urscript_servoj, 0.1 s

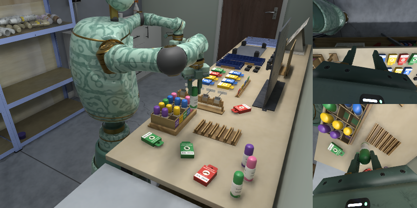R joints 114 52 -105 122 -112 100 -62, 401 -214 219, 1 1 -100, 99 17 1, 31. L joints 109 72 -104 116 125 -105 27, 410 359 190, 0 2 -100, 76 65 2, 50. Torso joints 355. Base. Camera 169 -1192 697, 6 88 -48, 100 -7 -2
servoj([1.9938, 0.9108, -1.8307, 2.1323, -1.9608, 1.7471, -1.0873]) # right
rq_move(184) # right
servoj([1.9006, 1.2619, -1.8186, 2.0252, 2.1789, -1.8410, 0.4772]) # left
rq_move(140) # left
set_torso([0.355])
set_base([0.000, 0.000, 0.0000])

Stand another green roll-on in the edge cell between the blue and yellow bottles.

servoj([1.9565, 0.7933, -1.7722, 2.1891, -1.9531, 1.7354, -0.9032]) # right
rq_move(195) # right
servoj([1.9004, 1.2628, -1.8184, 2.0253, 2.1786, -1.8401, 0.4759]) # left
set_base([0.000, 0.000, 0.0001])
